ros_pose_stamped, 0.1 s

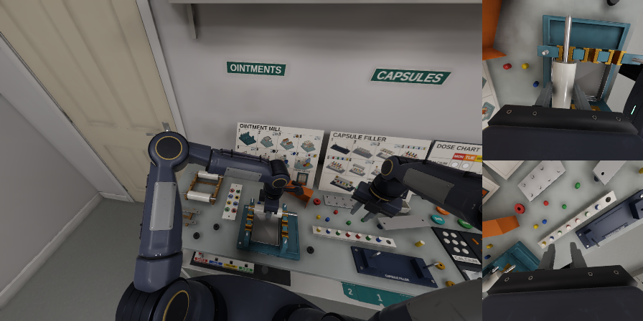R 410 -340 174, 0 0 -100, -50 -87 0, 30. L 413 -33 99, 1 0 -100, -100 0 -1, 39. Base. Camera 54 14 707, 71 13 -69, 18 -98 0
right_pose: {position: {x: 0.4105, y: -0.3402, z: 0.1739}, orientation: {x: 0.966, y: -0.258, z: -0.002, w: 0.001}}
right_gripper: {position: 0.0297}
left_pose: {position: {x: 0.4129, y: -0.0328, z: 0.0987}, orientation: {x: -0.707, y: 0.707, z: -0.001, w: 0.003}}
left_gripper: {position: 0.0389}
base: {forward: 0.0000, left: 0.0000, turn_left: 0.000}

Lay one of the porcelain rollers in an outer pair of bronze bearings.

right_pose: {position: {x: 0.4104, y: -0.3404, z: 0.1738}, orientation: {x: 0.966, y: -0.258, z: -0.002, w: 0.001}}
left_pose: {position: {x: 0.4128, y: -0.0327, z: 0.0952}, orientation: {x: -0.707, y: 0.707, z: -0.001, w: 0.003}}
left_gripper: {position: 0.0001}
base: {forward: 0.0000, left: 0.0001, turn_left: 0.000}
